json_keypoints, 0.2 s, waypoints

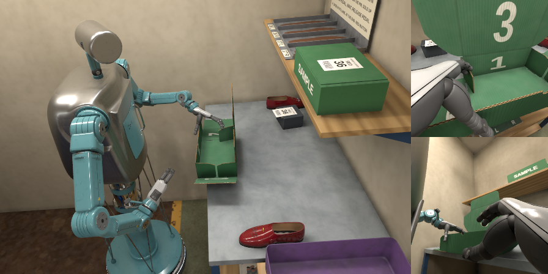R 239 -106 931, 21 95 -22, 63 4 77, 64, tips 15 7 124, 21 86 126, 4 87 125. L 423 212 923, 0 -65 -76, -100 2 -1, 96, tips 0 11 120, 22 -130 106, 3 -132 107. Base. Camera 485 -1147 1901, -4 80 -60, 100 -1 -8
{"right": {"points": [214.1, -220.4, 956.8, 212.7, -107.4, 898.4, 266.0, -104.5, 963.4], "thumb": [15.2, 7.5, 124.5], "index": [20.9, 86.5, 125.6], "middle": [4.3, 86.6, 125.3]}, "left": {"points": [422.9, 289.6, 1015.0, 364.9, 213.0, 922.6, 480.9, 211.3, 924.1], "thumb": [-0.1, 11.2, 120.3], "index": [22.3, -129.8, 106.2], "middle": [3.3, -131.8, 107.0]}, "base": [0.0, 0.0, 0.000]}

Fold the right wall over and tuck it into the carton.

{"right": {"points": [201.4, -229.2, 940.1, 215.3, -112.2, 892.3, 269.0, -122.7, 956.2], "thumb": [15.3, 7.7, 124.6], "index": [20.9, 86.8, 125.6], "middle": [4.3, 87.0, 125.2]}, "left": {"points": [425.4, 289.7, 1009.7, 364.5, 213.0, 919.3, 480.4, 210.9, 917.5], "thumb": [-0.3, 10.2, 120.7], "index": [10.2, -130.6, 104.0], "middle": [11.3, -125.5, 110.3]}, "base": [0.1, -0.1, 0.000]}
